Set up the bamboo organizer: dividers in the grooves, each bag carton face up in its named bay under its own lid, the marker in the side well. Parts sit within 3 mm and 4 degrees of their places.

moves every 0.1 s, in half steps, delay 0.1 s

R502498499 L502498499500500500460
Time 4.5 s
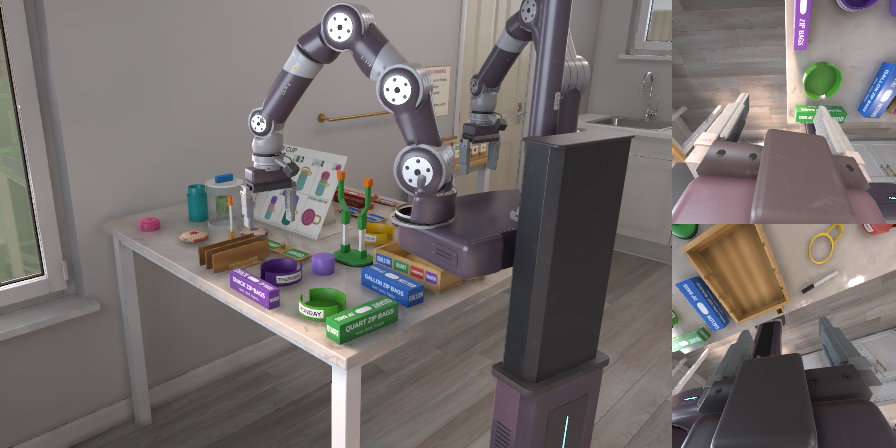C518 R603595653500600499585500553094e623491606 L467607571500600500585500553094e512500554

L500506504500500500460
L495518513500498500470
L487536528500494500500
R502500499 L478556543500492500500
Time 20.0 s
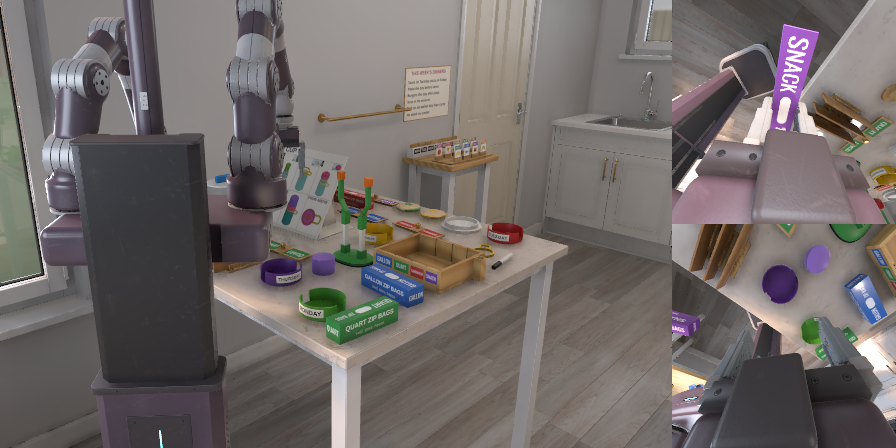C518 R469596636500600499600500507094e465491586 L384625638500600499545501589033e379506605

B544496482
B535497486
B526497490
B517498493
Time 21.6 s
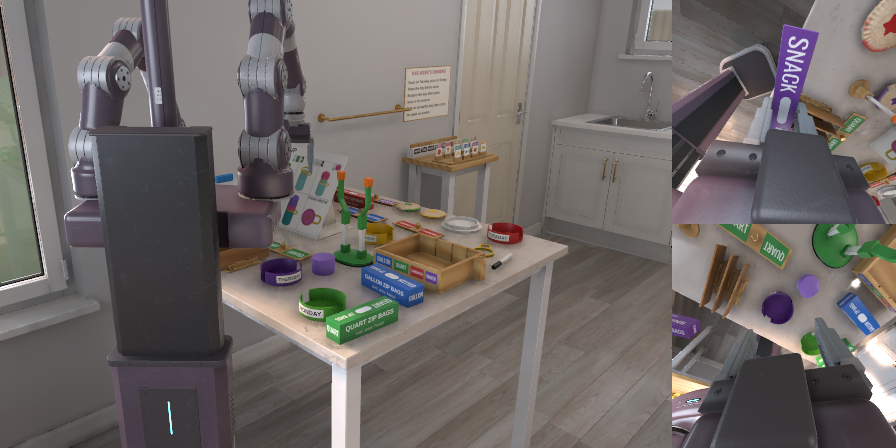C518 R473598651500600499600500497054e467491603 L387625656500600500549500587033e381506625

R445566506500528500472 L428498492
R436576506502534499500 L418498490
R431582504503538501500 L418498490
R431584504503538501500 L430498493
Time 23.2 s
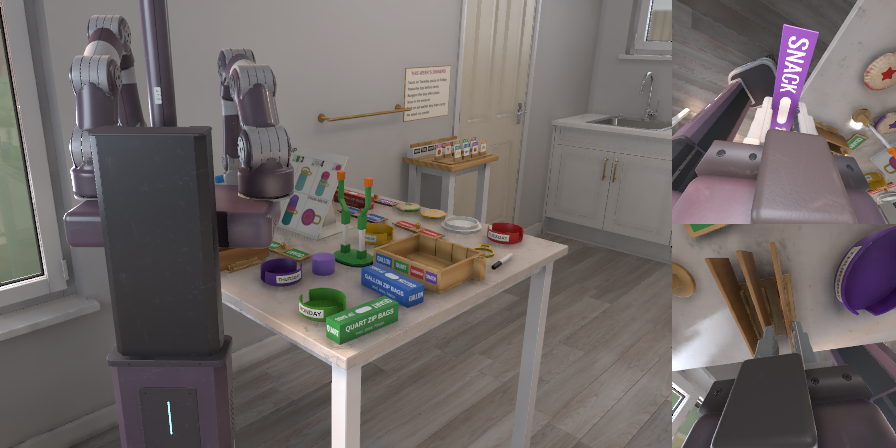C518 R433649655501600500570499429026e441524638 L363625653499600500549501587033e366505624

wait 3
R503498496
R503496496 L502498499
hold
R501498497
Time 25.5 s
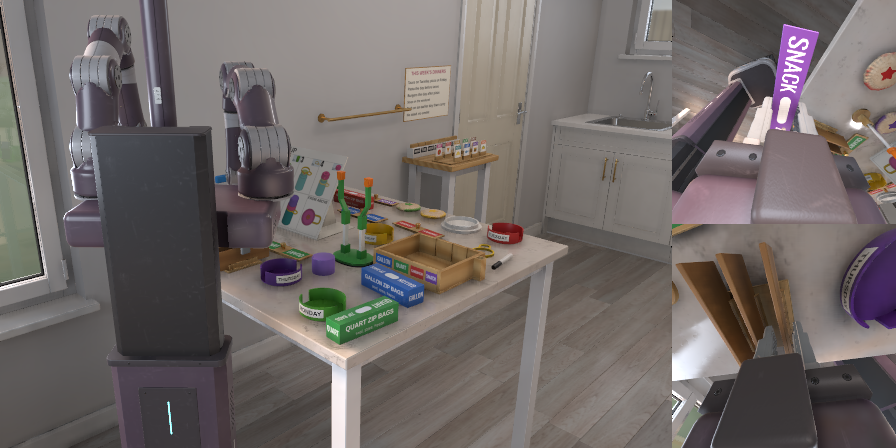C518 R434658655499600500570500429022e441532642 L363625654500600500549501587033e366505624

hold
hold
hold
R501482497
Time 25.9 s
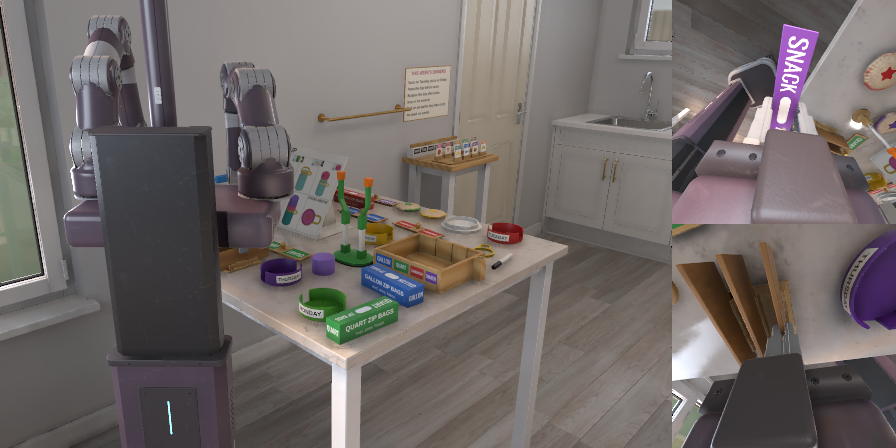C518 R435658655499600500570501429005e441532642 L363625654500600500549501587033e366505624

R501464497
R505436496
R514416493
R543424479499500498500
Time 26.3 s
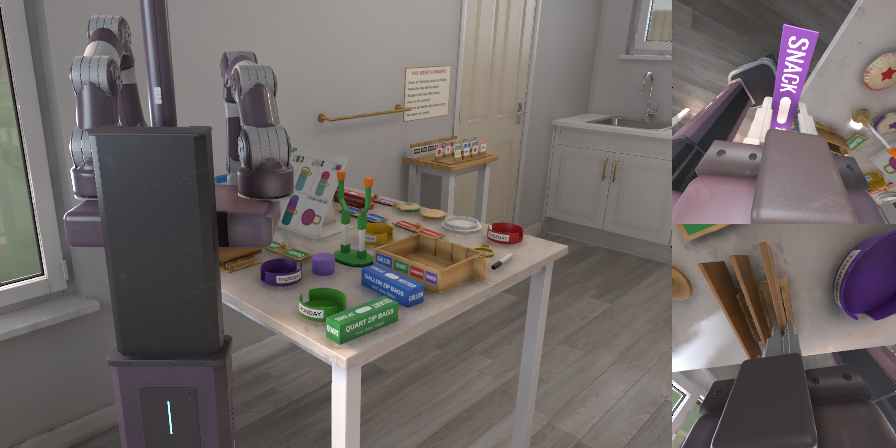C518 R435648655499600501570501429005e442525639 L363625654500600499549501587033e366505624

R573444468
R593468458
R602486454
R606494452
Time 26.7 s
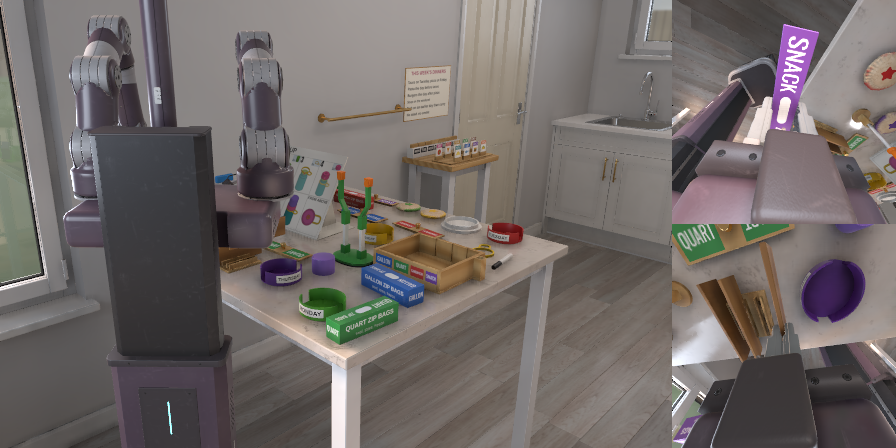C518 R454638647499600500570501429005e457512631 L363625654500600500549501587033e366505624

R604496453
R605498450
R605500450
R605500450
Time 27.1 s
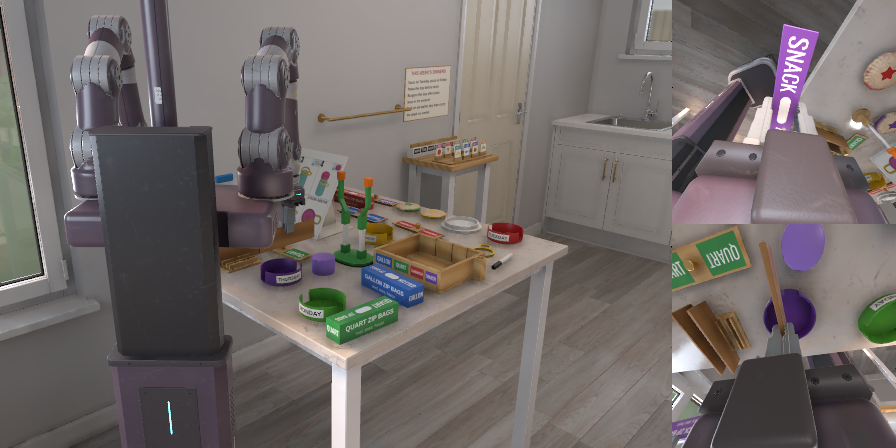C518 R475637638499600500570501429005e474511624 L363625654500600500549501587033e366505624

R607500450498500496500
R607500450
R607502454
R608498467
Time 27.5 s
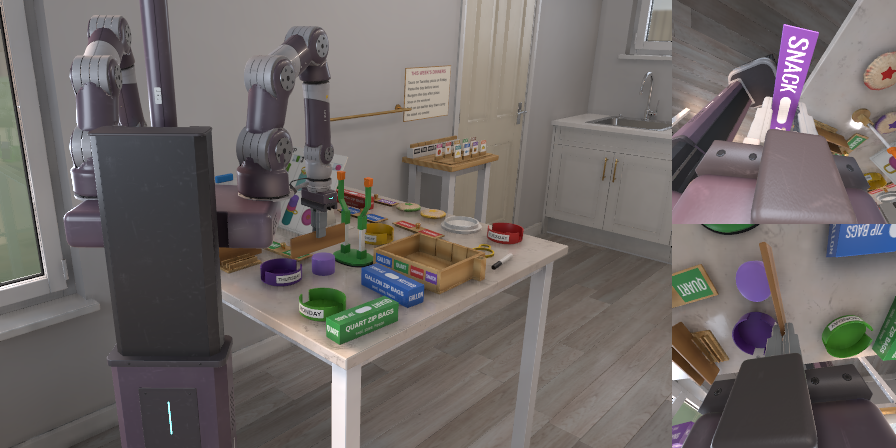C518 R495637630499600500570500429005e487511619 L363625654500600500549501587033e366505624

R612494476
R613494486
R611496496
R609496506 L499498498
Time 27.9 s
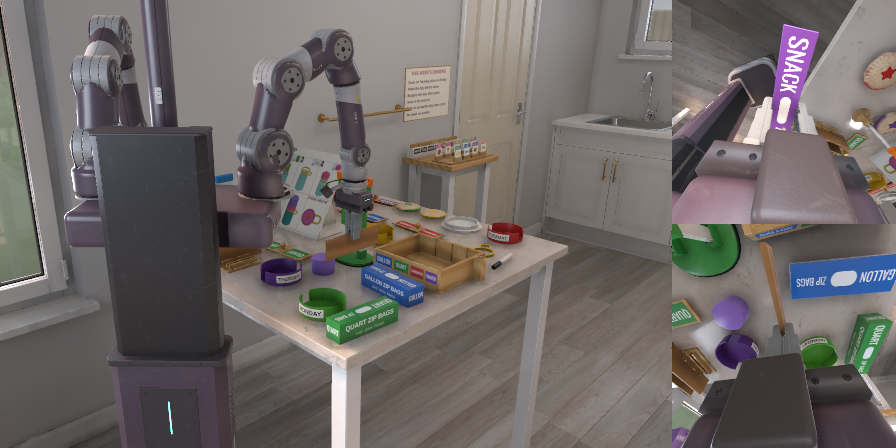C518 R521636627499600500570501429005e504513612 L363625654499600500549501587033e366505624

R610496512
R610496517 L499498498
R610496517
R611496514
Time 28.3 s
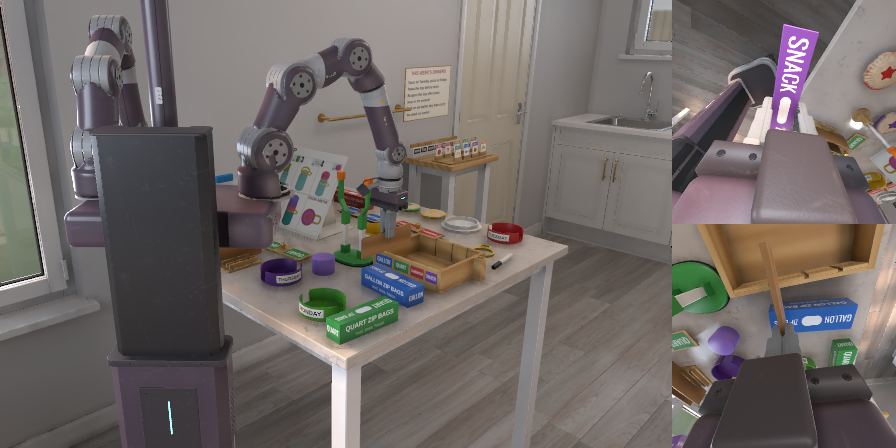C518 R545636631499600500570501429005e514519611 L363625654499600500549501587033e366505624

R609496515
R610496517
R609496515
R604500515
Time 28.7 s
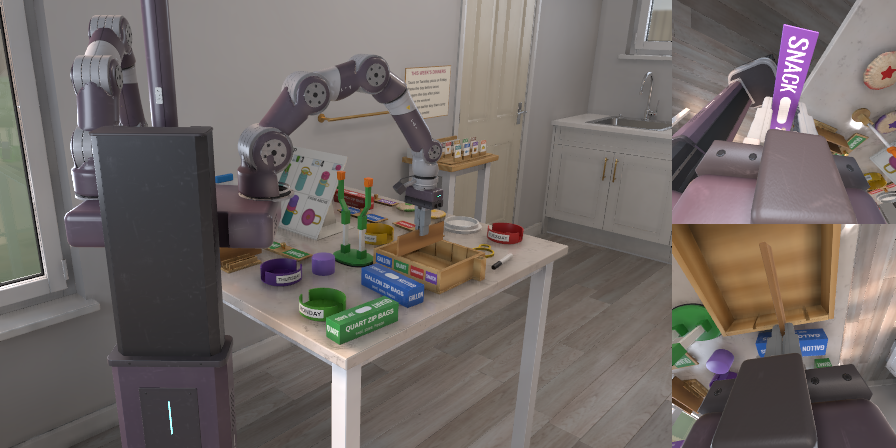C518 R565635634499600499570501429005e522526612 L363625654499600500549501587033e366505624

R595504513
R569516510500500496500
R542526504
R519524502
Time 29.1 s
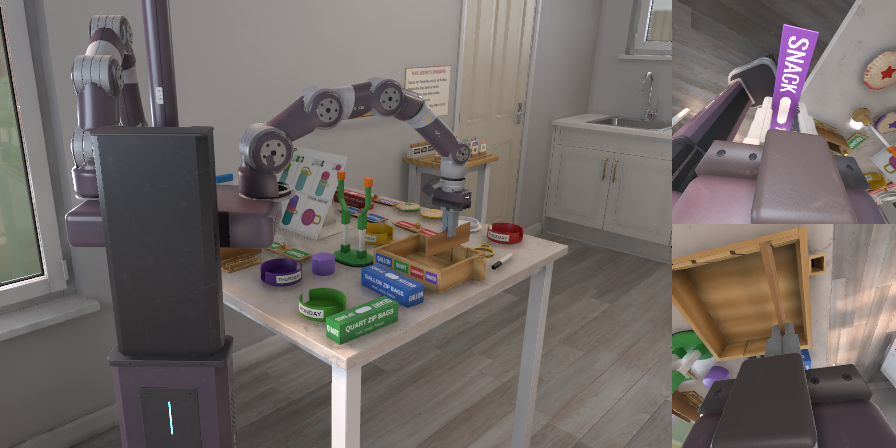C518 R584639637500600499570500429005e532542613 L363625654499600500549501587033e366505624

R504516500
hold
hold
hold
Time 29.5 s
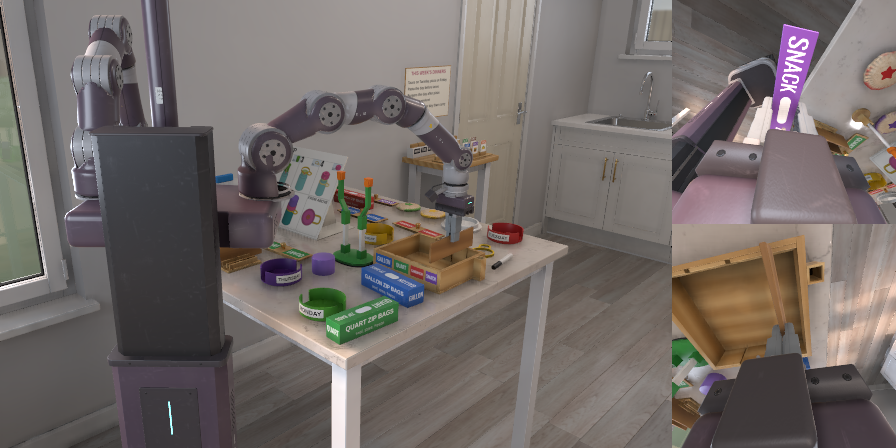C518 R585641638501600499570499429005e533544613 L363625654499600500549501587033e366505624

hold
hold
R495498498
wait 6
R497498499
R494502501
